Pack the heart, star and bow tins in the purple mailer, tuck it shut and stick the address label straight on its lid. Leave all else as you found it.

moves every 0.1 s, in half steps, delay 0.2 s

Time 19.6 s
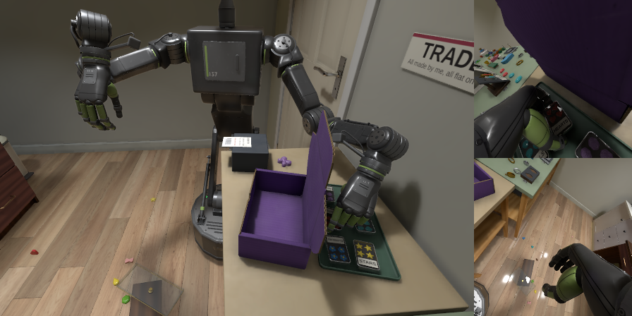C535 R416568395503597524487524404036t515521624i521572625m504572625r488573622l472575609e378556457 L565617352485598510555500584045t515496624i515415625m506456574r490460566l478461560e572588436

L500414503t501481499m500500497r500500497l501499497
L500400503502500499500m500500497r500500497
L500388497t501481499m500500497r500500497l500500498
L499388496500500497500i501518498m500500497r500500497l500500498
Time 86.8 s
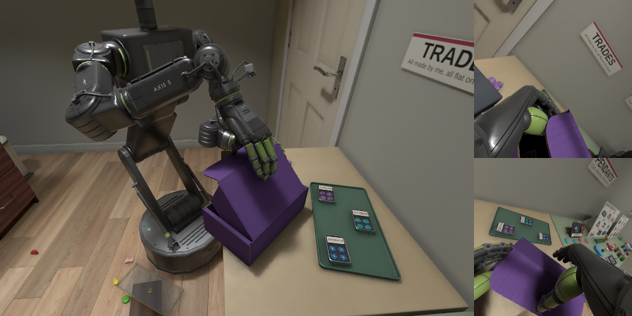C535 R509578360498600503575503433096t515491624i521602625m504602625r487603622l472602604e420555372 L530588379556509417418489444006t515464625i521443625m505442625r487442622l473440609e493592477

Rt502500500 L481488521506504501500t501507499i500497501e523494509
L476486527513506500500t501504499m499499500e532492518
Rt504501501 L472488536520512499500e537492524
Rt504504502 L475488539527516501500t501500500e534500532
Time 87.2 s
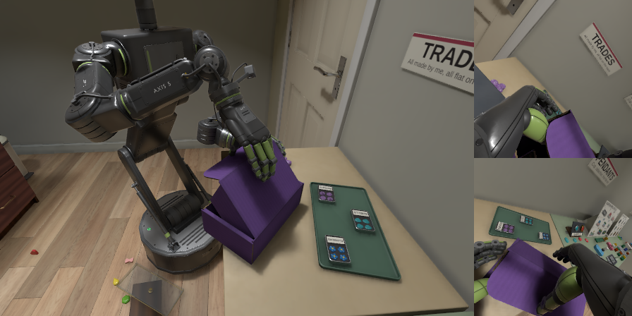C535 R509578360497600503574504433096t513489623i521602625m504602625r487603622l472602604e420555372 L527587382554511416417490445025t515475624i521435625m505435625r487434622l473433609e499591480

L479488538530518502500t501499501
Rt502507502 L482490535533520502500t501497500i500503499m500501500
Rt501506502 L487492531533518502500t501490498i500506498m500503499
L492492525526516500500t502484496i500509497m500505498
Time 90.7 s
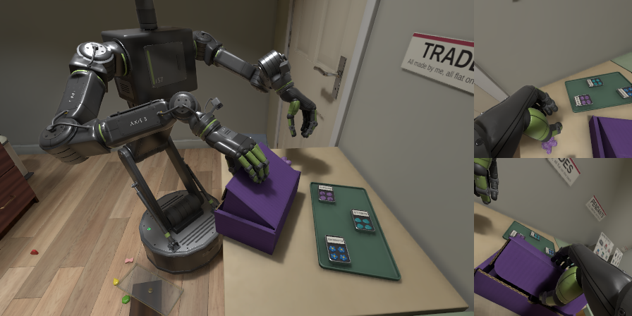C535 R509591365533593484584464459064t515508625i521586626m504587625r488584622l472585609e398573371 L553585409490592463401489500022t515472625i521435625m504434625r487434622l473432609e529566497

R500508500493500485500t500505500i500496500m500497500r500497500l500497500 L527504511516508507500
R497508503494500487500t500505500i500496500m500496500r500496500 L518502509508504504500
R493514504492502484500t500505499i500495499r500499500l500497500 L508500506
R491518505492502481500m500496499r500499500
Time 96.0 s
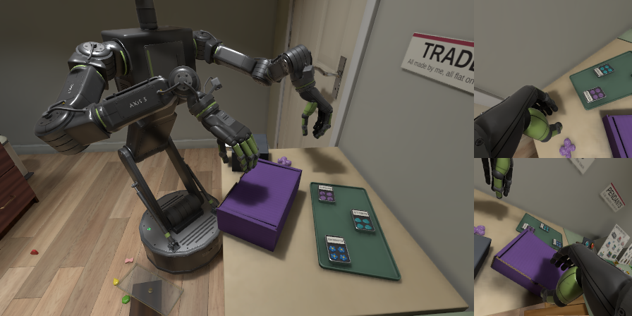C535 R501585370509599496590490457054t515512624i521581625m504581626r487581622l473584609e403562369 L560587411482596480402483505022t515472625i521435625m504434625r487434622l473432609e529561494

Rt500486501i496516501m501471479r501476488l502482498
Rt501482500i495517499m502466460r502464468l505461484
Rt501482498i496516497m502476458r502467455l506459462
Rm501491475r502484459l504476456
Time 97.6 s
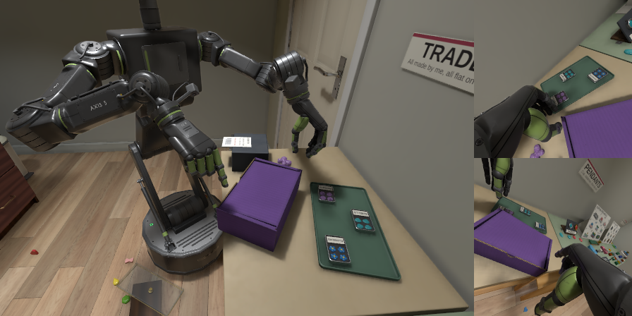C535 R473585351508599493576490436071t516488623i515606624m506544574r490540566l479539560e380562374 L540587375477596485407482531022t515472625i521435625m504434625r487434622l473432609e532561466

B507503456
B504502472
B501501488
hold
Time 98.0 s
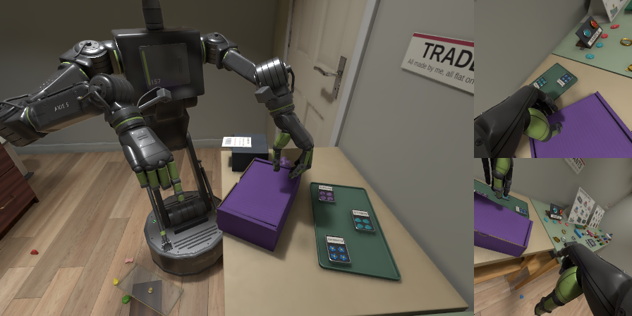C535 R459585344507599493568490427071t516488623i515606624m506544574r490540566l479539560e367562379 L529587361476596488411483541022t515472625i521435625m504434625r487434622l473432609e530561450

L501498504500500500500
hold
hold
hold
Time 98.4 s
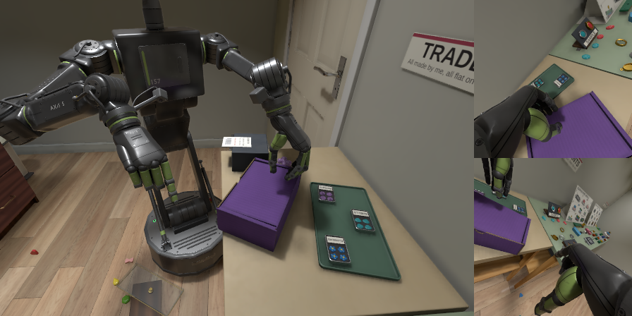C535 R459585345507599492568490427071t516488623i515606624m506544574r490540566l479539560e367562379 L529587361476596488411483541022t515472625i521435625m504434625r487434622l473432609e530561449

hold
hold
R504498517499498496500t500510501i500495501 L504498502t500494500i500504500m500504500r500505500l500504500
R507502533498494491500t500516501i500489501 L507500499500502500500
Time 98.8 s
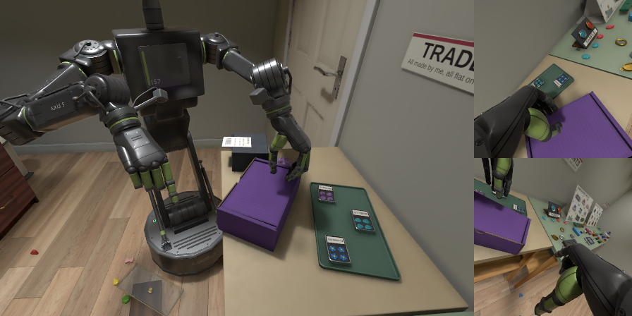C535 R459585345507599492568490427071t516488623i515606624m506544574r490540566l479539560e367562379 L529587361476596488411483541022t515472625i521435625m504434625r487434622l473432609e530561449

R512504552495490484500t500515501i500487501 L507498499500504500500t500494500i500504500m500505500r500505500l500505500
R515506565493484475500t499512500i499487500 L506498498t500495500i500505500m500505500r500505500l500504500
R514508568493482469500t499513500i499487500 Lt500495500m500505500r500505500l500504500
R513508567493480469500t500514500i500487500 Lt500495500i500505500m500505500r500505500l500504500
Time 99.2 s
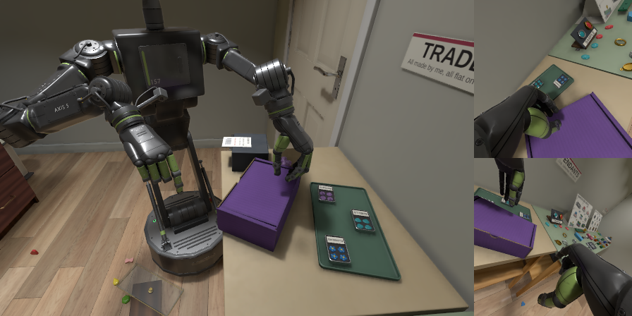C535 R462586354519598490571479433047t515505625i515591625m506544574r490540566l479539560e362566382 L530587360475596489411482543010t515465625i521440625m504440625r487440622l473438609e530560449

R513506564492480468500t500513500i500487500 Lt500495500i500505500m500505500r500505500l500505500
R512504560492480468500t500510500i500488500 Lt500495500i500505500m500505500r500505500l500505500
R511504558492480468500t500508500i500488500 Li500505500m500505500r500504500l500505500
R508506558493478467500t500499500i500498500 Lt500495498i500502499m500501499
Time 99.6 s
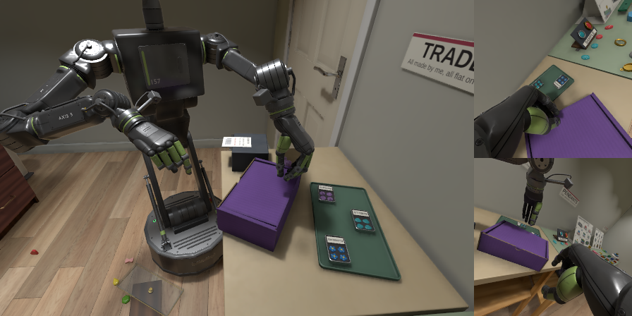C535 R466587368543590489573458446023t515521625i515574625m506543574r490540566l479539560e353574388 L530587360476596489411482543000t515459625i521446626m504446625r487446622l473444609e530560449

R507504556493478467500t501509498i501489498m500500498r500501498l500500498 Lt501485494i499507497m501503498
R509502555492480468500t500502499i500497499m500501500r500501500l501500500 Lt502484493i499508496m501503498
R510504554492480468500t501513497i502487497m500500499r500501498l500500499 Lt501494498i500504499m500501500
R509504552492480468500t500500501i500502501m500500501r500500501l500500501 Lt501497499i500503499
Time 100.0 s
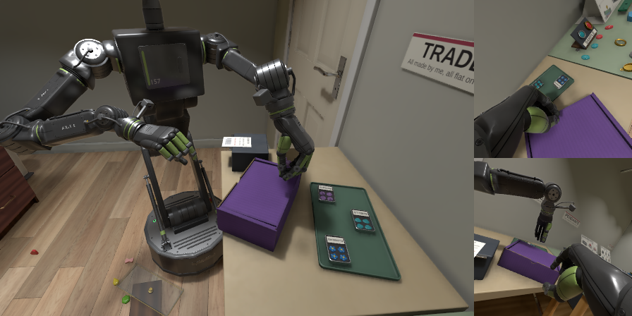C535 R469588381567574493567436462012t515528623i515565624m506544573r490540566l479539559e346582396 L530587360476596489411482543000t515455623i521447625m504448624r487449622l473447609e530560449

R509504552492480468500t500505499i500496499r500500499l500500499 Lt501498499i500503499
R510502554492480468500t500495502i499506502m500500501r500500501l500500501
R510504554492480468500t499497501
R510506554492480465500i499504501r500500501
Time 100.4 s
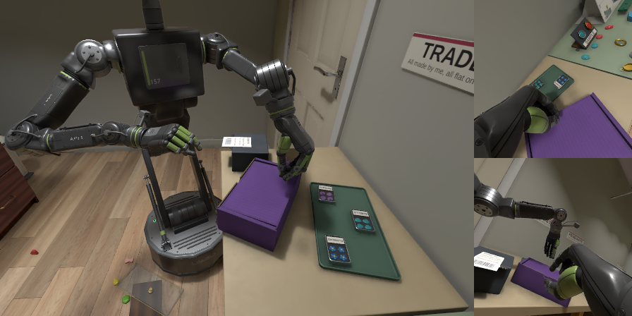C535 R471589391581558499556421474007t516531623i516562624m506543574r490540565l478539559e344590404 L530587360476596489411482543000t515456624i521447625m504448625r487449622l473447609e530560449

R511506555492478465500
R514506555492478468500t500499500
R516506554492480468500
R517508556492480468500
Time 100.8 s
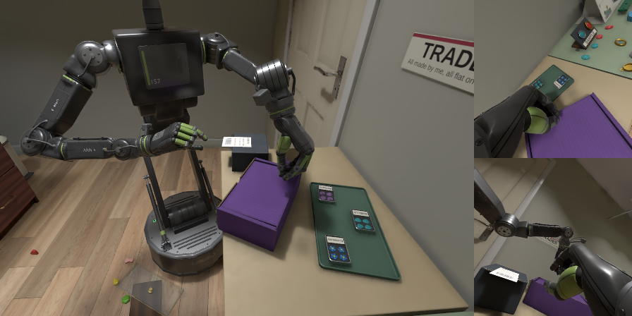C535 R474590403593537510538408487012t515528624i515566625m506544574r490540566l478539560e347597410 L530587360476596489411482543000t515456624i521447625m504448625r487449622l473447609e530560449

R518512557492480468500
R521514555490480469500
R526522551493482472500
R528526541494484477500
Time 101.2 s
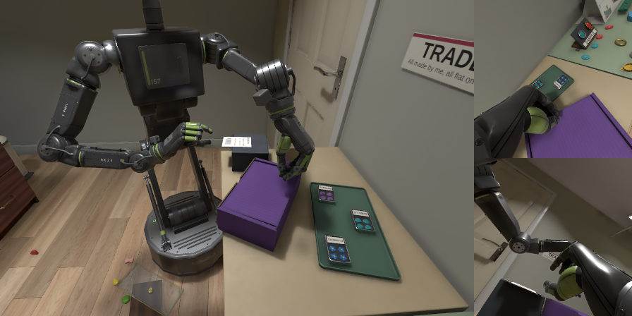C535 R479592415596515522516401497013t515527624i515566625m506544574r490540566l478539560e356604413 L530587360476596489411482543000t515456624i521447625m504448625r487449622l473447609e530560449

R521532526496488485500 Li500502499
R514532514496494493500
R513528507
R515518503
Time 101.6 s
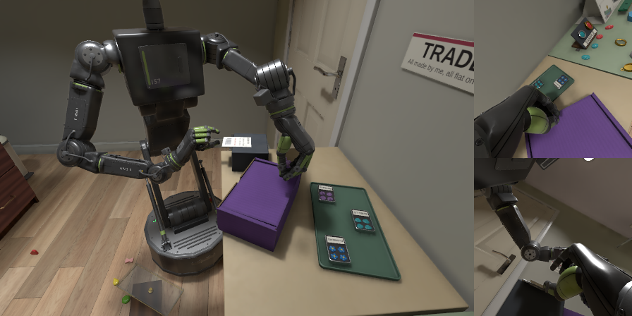C535 R484598421595504530504400501013t515527624i515566625m506544574r490540566l478539560e366608415 L531587360476596489411482543000t515456624i522446625m504448625r487449622l473447609e530560449

R521510501500500500500
R526502500
R523498499
R516498500
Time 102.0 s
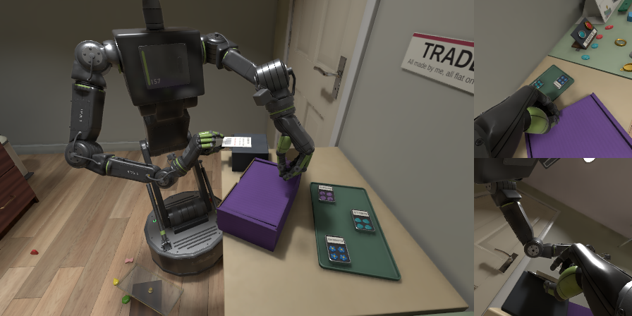C535 R488601421595503530503400501013t515527624i515566625m506544574r490540566l478539560e372609415 L530587360476596489411482543000t515456624i522446625m504448625r487449622l473447609e530560449

R507498502
R501498502
hold
hold
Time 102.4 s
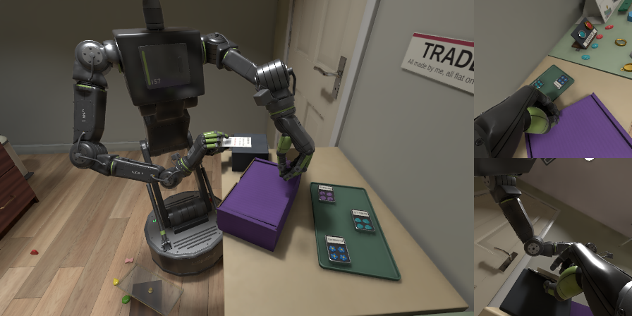C535 R491601421595504530503400501013t515527624i515566625m506544574r490540566l478539560e374610415 L530587360476596489411482543000t515456624i522446625m504448625r487449622l473447609e530560449

hold
hold
R497498500
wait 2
Lt501496499i499503499
hold
Rt500505500i500496500
hold
R500498500t500505500i500496500
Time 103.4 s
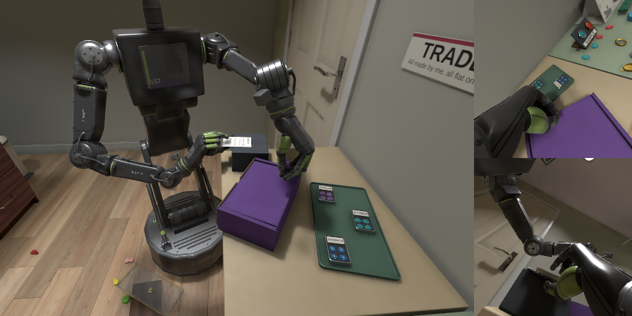C535 R490601421595504530503400501013t515527624i515566625m506544574r490540566l478539560e374609415 L531587360476596489411482543000t515456624i521446625m504448625r487449622l473447609e530560449

R499498498t500504500i500496500
R500498497t500504500i500496500
R499498498t500504500i500496500 Lt500497499
Rt500504500i501495500
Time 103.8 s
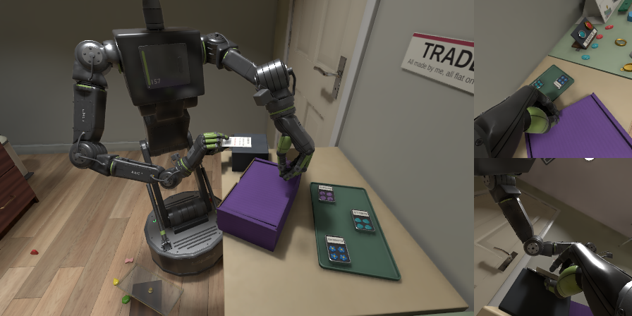C535 R490601421595504530503400501004t515533624i515561625m506544574r490540566l478539560e374609415 L531587360476596489411482543000t515456624i521446625m504448625r487449622l473447609e530560449

R498498501t500504500i501496500
Rt500504500i501495500
Rt500505500i500495500
Rt500504500i500495500
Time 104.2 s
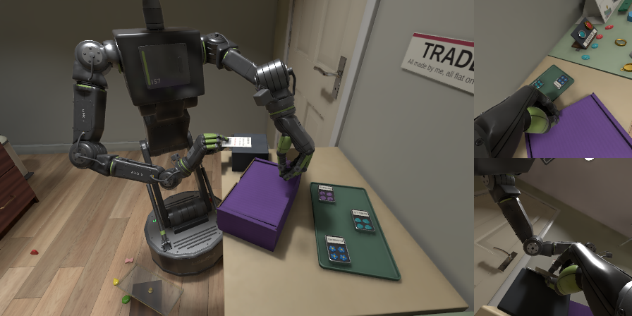C535 R491601420595504530503400501000t515539624i517555626m506544574r490540566l478539560e374609415 L530587360476596489411482543000t514456624i521446625m504448625r487449622l473447609e530560449

Rt500504498i500496498r500500499l501500499
R500496503t500506497i501493497m500500497r500500497l501500497
R498490501t501508497i501495498 L500498503
R496482501i501497498m500500497r500500497l501500497
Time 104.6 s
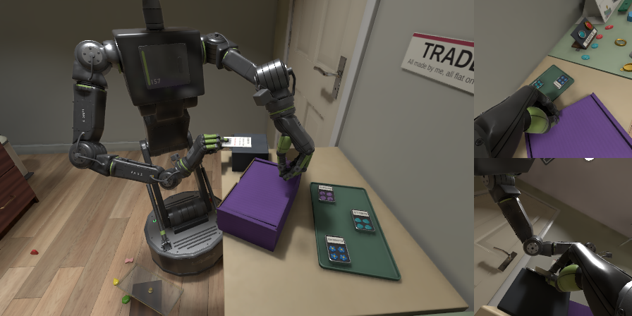C535 R490601420595504530503400501000t515539625i516552626m506544574r490540566l479539559e374609415 L530587360476596489411482543000t514456624i521446625m504448625r487449622l473447609e530560449

R497474497i500499499m500500497r500500497l500500498
R502468490500502503500i500499499m500500497l500500498
R515466475501504507500t500507498i500499499m500500497r500500497l500501498
R531468456503506513500t501507498m500500497r500501498
